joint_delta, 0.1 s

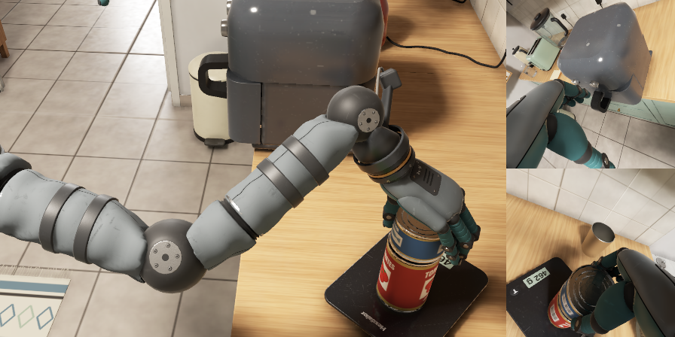R joints 63 58 -25 67 33 -90 51, 518 -534 160, 14 8 -99, 46 -89 0, 74, tips 15 4 125, 21 96 127, 4 92 125, -12 94 122, -28 95 107. L joints 134 14 -86 86 96 -96 73, 418 -21 359, 0 0 -100, -100 0 0, 96, tips 15 12 123, 21 -106 124, 4 -106 125, -13 -107 122, -28 -104 102. Torso joints 747. Camera 18 -768 697, 49 58 -65, 76 -65 0

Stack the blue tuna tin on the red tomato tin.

R485503503506502509508486t501506500i500498501m500500500r500501500l500500500 L499500499499500500499500
